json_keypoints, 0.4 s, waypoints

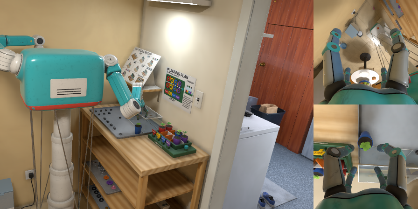R 12 -535 144, 1 -18 -98, 77 -63 13, 71, tips 0 -43 123, 42 0 123, 0 42 123, -42 0 123. L 415 51 365, 0 0 -100, 0 -100 0, 126, tips 0 73 123, 73 0 123, 0 -73 123, -73 0 123. Base. Camera -1573 418 872, 78 -54 -32, -53 -84 12
{"right": {"points": [10.5, -513.1, 262.3, -22.9, -506.3, 138.7, 46.7, -563.5, 150.0], "thumb": [0.0, -42.5, 123.0], "index": [41.9, 0.0, 123.5], "middle": [0.0, 41.6, 123.1], "ring": [-41.8, 0.0, 123.0]}, "left": {"points": [415.1, 50.8, 485.5, 414.7, -22.4, 365.5, 414.7, 123.7, 365.4], "thumb": [0.0, 72.7, 123.1], "index": [72.8, 0.0, 123.1], "middle": [0.0, -72.8, 123.1], "ring": [-72.8, 0.0, 123.1]}, "base": [0.0, 0.0, 0.000]}

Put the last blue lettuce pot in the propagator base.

{"right": {"points": [9.7, -511.7, 180.4, -23.8, -504.7, 56.8, 46.1, -561.7, 68.0], "thumb": [0.0, -43.2, 123.0], "index": [41.8, 0.0, 123.5], "middle": [0.0, 42.0, 123.1], "ring": [-41.7, 0.0, 123.0]}, "left": {"points": [415.2, 51.0, 485.4, 414.7, -22.2, 365.5, 414.6, 123.9, 365.4]}, "base": [0.0, -0.1, 0.000]}
